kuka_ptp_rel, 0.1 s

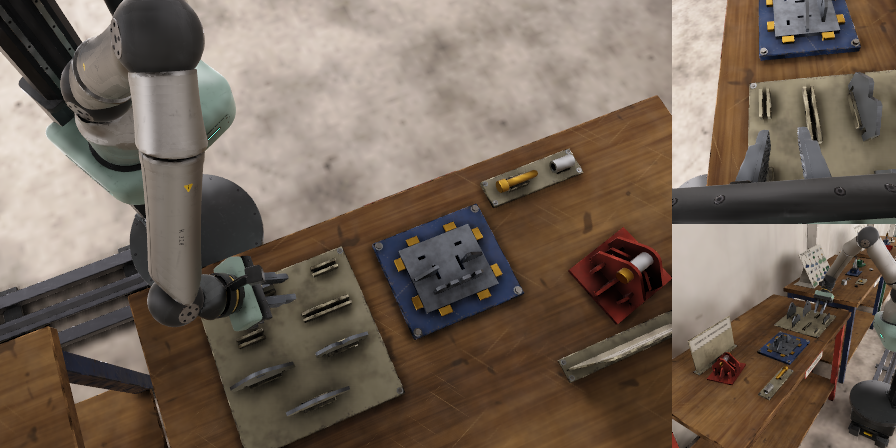R joints -13 35 -46 125 -101 -69 -148, 482 -45 92, 32 59 -74, 88 -48 0, 28. Torso joints 529. Camera 693 -165 1045, -21 27 -94, 77 63 0

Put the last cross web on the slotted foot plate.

PTP_REL {A1 1.95, A2 -0.09, A3 -1.09, A4 1.10, A5 -1.51, A6 -1.17, A7 -2.32}
SET_torso({t1 -1.0})
